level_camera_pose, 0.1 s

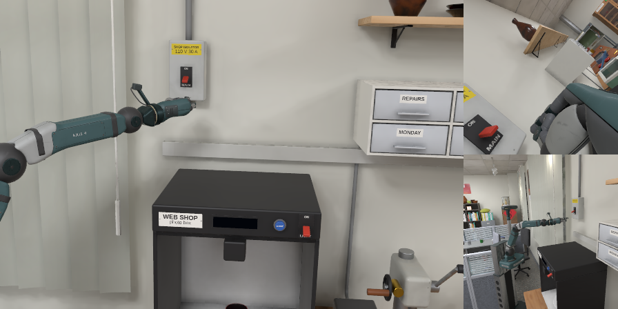R -143 180 1590, 16 -11 98, 99 -3 -17, 0, tips 21 44 81, 18 48 125, 6 44 74. Camera 1814, 1 22 98, 100 -2 0
R464545647516489598599497483000t500500500i500500500m500500500

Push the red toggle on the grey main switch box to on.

R464541646514475596599498485000i499501500
